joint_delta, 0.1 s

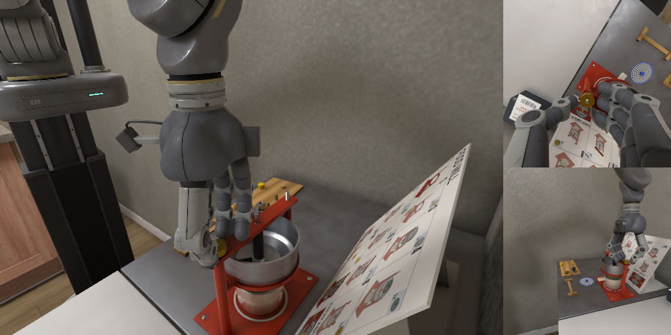R joints 13 53 30 84 -47 60 -117, 689 75 197, 0 -1 -100, -61 79 -1, 34, tips 0 -29 175, 30 27 178, 0 28 178, -30 27 178. Torso joints 898. Base. Camera 943 -73 426, -69 59 -41, 67 74 -5

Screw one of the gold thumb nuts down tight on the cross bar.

R548528577497418532268499t500499500i500500500m500500500r500500500 T501 B500500500
